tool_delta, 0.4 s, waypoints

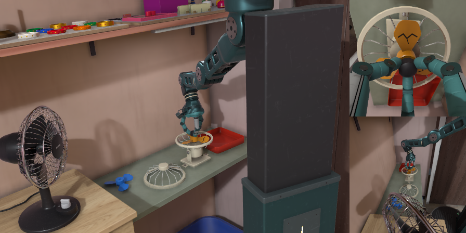R 34 621 1473, -3 99 12, -26 -12 96, 23, tips 0 -20 152, 17 10 152, -17 10 152. Base. Camera 1549, -3 34 94, 100 9 0

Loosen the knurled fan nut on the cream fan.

R500501499499512404485t500517493i482488489m518488489 B500500500
